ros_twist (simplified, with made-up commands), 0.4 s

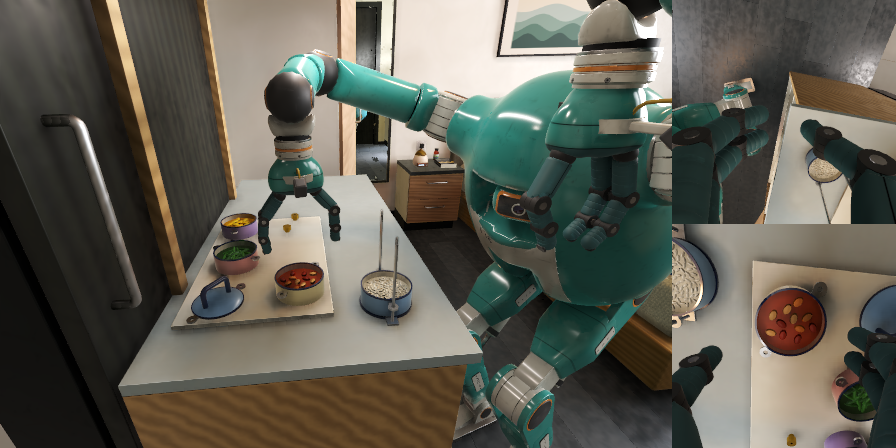R 537 -100 815, -1 0 -100, 98 -18 0, 107, tips 0 -63 146, 12 61 147, -12 61 147. L 337 218 916, 0 1 -100, 98 -20 0, 27, tips 0 23 146, 12 -21 147, -12 -21 147. Base. Camera 694 406 1077, -37 -83 -41, -91 42 -2

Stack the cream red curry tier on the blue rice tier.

right_twist: {linear: {x: 0.016, y: -0.010, z: -0.065}, angular: {x: 0.00, y: -0.01, z: -0.16}}
right_gripper: {position: 0.107}
right_thumb: {thumb_x: 0.000, thumb_y: 0.000, thumb_z: 0.000}
right_index: {index_x: 0.000, index_y: 0.000, index_z: 0.000}
right_middle: {middle_x: 0.000, middle_y: 0.000, middle_z: 0.000}
left_twist: {linear: {x: 0.000, y: 0.000, z: 0.000}, angular: {x: 0.00, y: 0.00, z: 0.00}}
left_gripper: {position: 0.028}
left_thumb: {thumb_x: 0.000, thumb_y: 0.000, thumb_z: 0.000}
left_index: {index_x: 0.000, index_y: 0.000, index_z: 0.000}
left_middle: {middle_x: 0.000, middle_y: 0.000, middle_z: 0.000}
cmd_vel: {linear: {x: 0.000, y: 0.000}, angular: {z: 0.000}}
